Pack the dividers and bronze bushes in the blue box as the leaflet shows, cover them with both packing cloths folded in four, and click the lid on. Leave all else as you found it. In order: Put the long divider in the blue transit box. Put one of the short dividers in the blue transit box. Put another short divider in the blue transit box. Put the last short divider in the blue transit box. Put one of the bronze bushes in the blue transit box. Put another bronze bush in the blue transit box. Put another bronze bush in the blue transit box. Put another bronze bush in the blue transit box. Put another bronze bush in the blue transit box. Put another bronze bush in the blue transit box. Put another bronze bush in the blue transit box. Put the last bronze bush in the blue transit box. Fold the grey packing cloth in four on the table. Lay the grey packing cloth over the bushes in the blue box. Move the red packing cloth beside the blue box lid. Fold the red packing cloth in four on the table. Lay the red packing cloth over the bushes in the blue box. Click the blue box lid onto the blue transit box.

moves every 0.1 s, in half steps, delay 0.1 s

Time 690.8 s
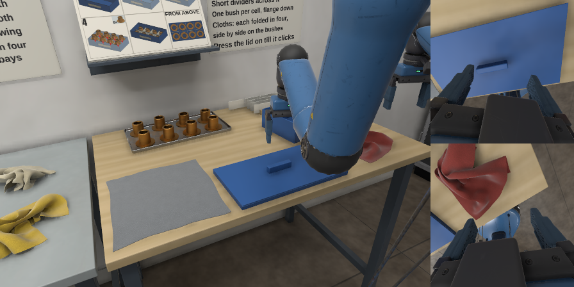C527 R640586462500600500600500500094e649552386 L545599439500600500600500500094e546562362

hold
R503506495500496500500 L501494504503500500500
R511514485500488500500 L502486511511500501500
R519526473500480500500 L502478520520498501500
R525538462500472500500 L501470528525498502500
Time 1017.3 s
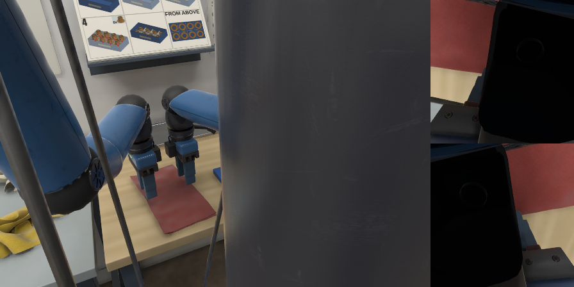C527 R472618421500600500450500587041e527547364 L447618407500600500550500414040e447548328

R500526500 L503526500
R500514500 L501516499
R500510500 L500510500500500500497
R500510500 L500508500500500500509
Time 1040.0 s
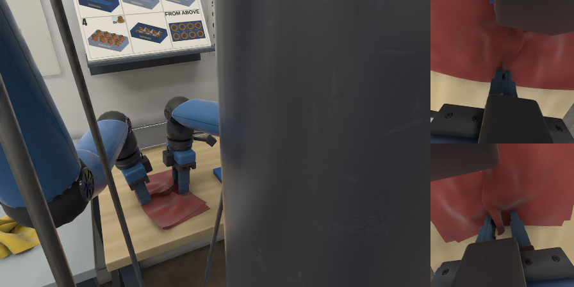C527 R467623419491600495450499587029e526547365 L444622405514599508550500413003e444549322

hold
hold
R501504499500500500495
hold
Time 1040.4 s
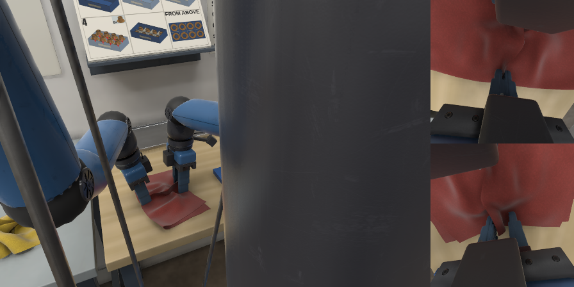C527 R467623419490599495450499587019e527547365 L444622405514599508550500413003e444549322

hold
R501504499499498499494
hold
hold
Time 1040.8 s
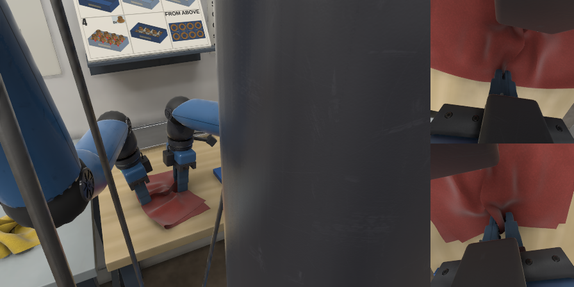C527 R467623419491599495450499586014e526546366 L444622405514599508550500413003e444549322

R503504497500500500496
hold
hold
R501504499499500499497
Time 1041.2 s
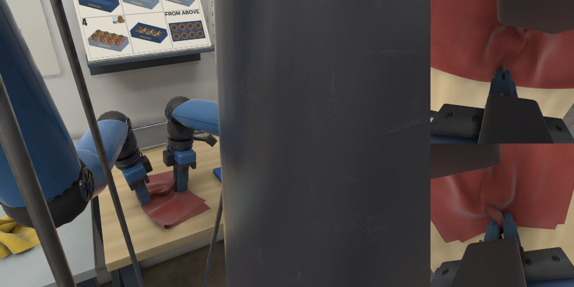C527 R467623419490599495450499586010e527547365 L444622405514599508550500413003e444549322

R501504499499500499497
hold
hold
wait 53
R501500499 L500494500
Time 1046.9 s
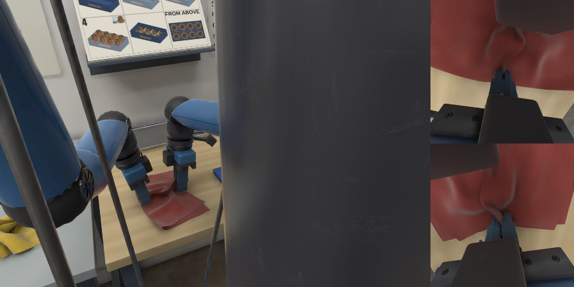C527 R467623419491599495450500586007e526546366 L444622405514599508550500413003e444549322

R501492499 L500488500
R501484499 L500484500499500501500
R501476499 L500480500497500503500
R501474499 L500476500497500503500
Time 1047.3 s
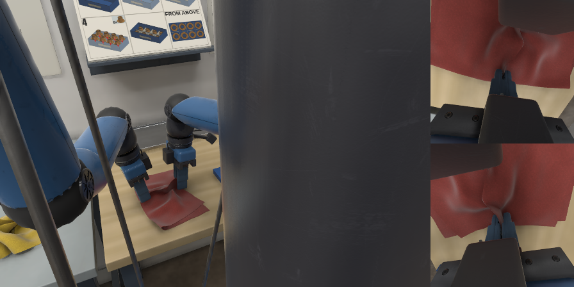C527 R467619418491599495450500586007e527547365 L444619405513599507550500414003e445549322

R500474500 L500476500497500503500
R501474501 L500476500498500504500
R501476501 L499478499
R501482499 L499484499499500501500
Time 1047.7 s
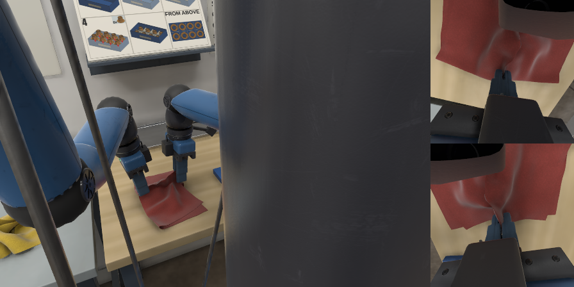C527 R467614419491599495450500586007e528547364 L444613405510599506550500414003e445549322

R501486499 L500488500
hold
hold
hold
